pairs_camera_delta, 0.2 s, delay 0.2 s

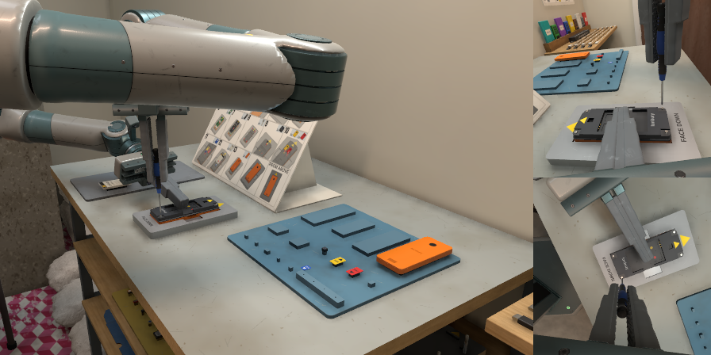R -206 -5 883, 0 94 33, 100 -2 5, 12. L -176 48 962, 65 54 -53, -73 23 -65, 0. Base. Camera 402, 0 -94 -33

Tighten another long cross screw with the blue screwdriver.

R: position x=+0 y=+8 z=+3 rotation rx=+0.0 ry=-11.6 rz=-4.0 grip=-12 | L: position x=+0 y=+0 z=+0 | base forward=+0 left=+0 turn_left=+0.0
